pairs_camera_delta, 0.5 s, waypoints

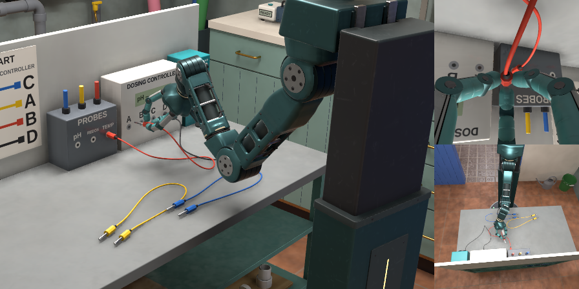R -183 -63 1993, -70 51 50, -62 -8 -78, 12, tips 0 -16 151, 14 8 151, -10 6 149. Base. Camera 849, 4 -92 -39

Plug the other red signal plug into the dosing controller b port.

position x=+22 y=-3 z=+75 rotation rx=-0.9 ry=+16.1 rz=+7.1 grip=-12 thumb thumb_x=+0 thumb_y=+3 thumb_z=-1 index index_x=-3 index_y=-3 index_z=-2 middle middle_x=+0 middle_y=+0 middle_z=+0 | base forward=+0 left=+0 turn_left=+0.0
